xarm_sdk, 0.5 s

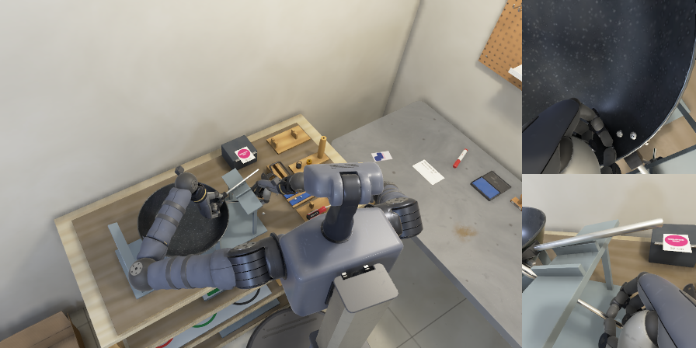R 478 77 103, -19 63 -76, 97 22 -6, 0, tips 18 41 105, 19 56 107, 7 45 63, -11 43 56, -22 42 51. L 460 196 179, 12 -87 -48, 23 -45 86, 0, tips 18 -36 106, 19 -54 108, 6 -44 65, -10 -41 59, -22 -41 53. Base. Camera -417 386 1478, 58 -22 -78, -33 -94 2
right.set_servo_cartesian([477.8, 77.1, 103.3, -175.3, -40.7, 99.7])
right.set_gripper_position(0)
right.move_thumb(17.7, 41.1, 105.5)
right.move_index(18.7, 55.6, 107.5)
right.move_middle(6.9, 44.9, 62.9)
right.move_ring(-10.5, 43.2, 56.3)
right.move_little(-22.1, 42.0, 51.2)
left.set_servo_cartesian([460.2, 196.4, 179.5, 119.2, 8.4, 12.6])
left.set_gripper_position(0)
left.move_thumb(17.7, -36.0, 106.4)
left.move_index(19.3, -53.7, 108.1)
left.move_middle(6.3, -43.9, 65.4)
left.move_ring(-9.9, -40.9, 59.1)
left.move_little(-21.6, -40.6, 53.5)
base.move(0.0, 0.0, 0.0)

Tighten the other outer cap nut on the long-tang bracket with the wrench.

right.set_servo_cartesian([472.1, 73.9, 106.1, -129.6, -38.4, 88.6])
right.move_thumb(22.1, 65.0, 86.6)
right.move_index(28.0, 24.9, 75.3)
right.move_ring(-9.9, 42.5, 55.8)
right.move_little(-21.7, 42.1, 51.2)
left.set_servo_cartesian([461.1, 196.1, 178.3, 120.3, -17.0, -1.2])
left.move_thumb(17.6, -39.5, 104.9)
left.move_index(19.4, -50.7, 106.4)
left.move_middle(6.3, -43.9, 65.3)
left.move_ring(-10.0, -41.0, 58.9)
left.move_little(-21.2, -40.0, 54.0)
